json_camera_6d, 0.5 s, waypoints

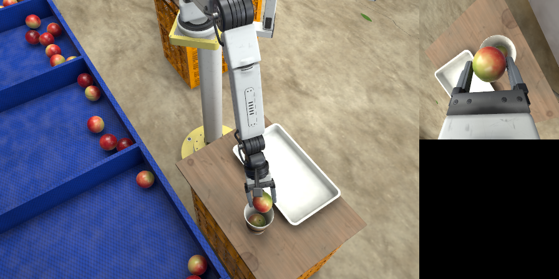R 152 176 1055, 21 88 42, -98 19 7, 57. Camera 1151, -3 -54 -84
{"arm": {"position": [0.152, 0.176, 1.055], "rotation": [0.022, 0.428, -0.904, -0.978, 0.195, 0.069], "gripper": 0.057}}

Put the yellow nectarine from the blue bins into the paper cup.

{"arm": {"position": [0.150, 0.189, 1.062], "rotation": [0.020, 0.428, -0.904, -0.978, 0.194, 0.070], "gripper": 0.056}}
